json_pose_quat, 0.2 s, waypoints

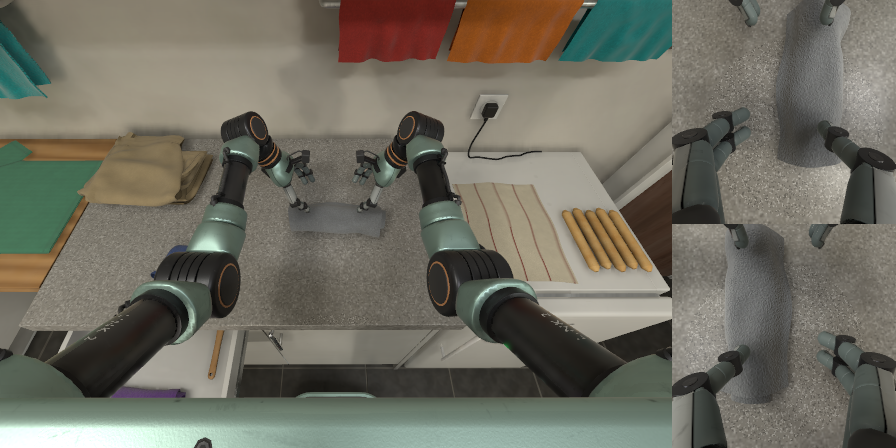R 629 -65 219, 6 45 -89, 100 0 7, 74, tips 0 -47 145, 12 45 147, -12 45 147. L 628 77 220, 7 -45 -89, -100 0 -8, 74, tips 0 46 146, 12 -45 147, -12 -46 146. Base. Head 0 56. Camera 120 -1 830, 56 0 -83, 0 -100 0
{"right": {"position": [0.629, -0.065, 0.219], "rotation": [0.141, -0.681, -0.694, -0.189], "gripper": 0.074, "thumb": [0.000, -0.047, 0.145], "index": [0.012, 0.045, 0.147], "middle": [-0.012, 0.045, 0.147]}, "left": {"position": [0.628, 0.077, 0.220], "rotation": [0.139, 0.681, -0.693, 0.191], "gripper": 0.074, "thumb": [0.000, 0.046, 0.146], "index": [0.012, -0.045, 0.147], "middle": [-0.012, -0.046, 0.146]}, "base": [0.000, 0.000, 0.000], "head": [0.000, 0.980]}

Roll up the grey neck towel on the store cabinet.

{"right": {"position": [0.634, -0.065, 0.215], "rotation": [0.141, -0.681, -0.694, -0.187], "gripper": 0.075}, "left": {"position": [0.634, 0.077, 0.216], "rotation": [0.141, 0.682, -0.692, 0.189], "gripper": 0.075, "thumb": [0.000, 0.047, 0.145], "index": [0.012, -0.046, 0.147], "middle": [-0.012, -0.045, 0.146]}, "head": [0.000, 0.974]}
